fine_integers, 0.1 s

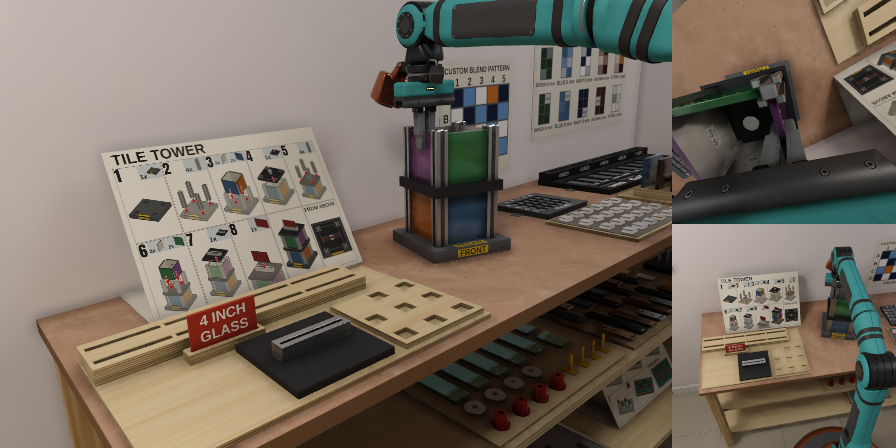R 706 64 225, 0 0 -100, 12 99 0, 8. Base. Camera -189 708 371, 87 -42 -27, -45 -89 -5
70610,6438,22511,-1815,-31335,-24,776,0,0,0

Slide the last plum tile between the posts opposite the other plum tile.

70627,6416,22291,-1816,-31332,-17,3975,-6,4,1
